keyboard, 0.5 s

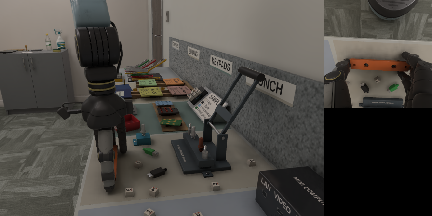R -131 326 537, 3 100 0, -15 1 99, 152, tips 0 -86 177, 30 73 180, 0 97 175, -30 73 180. Camera 351, 0 33 94, 100 1 0

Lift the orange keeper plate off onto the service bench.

> thumb 0 -9 -2 index 0 9 -1 middle 0 11 -6 ring 0 8 0
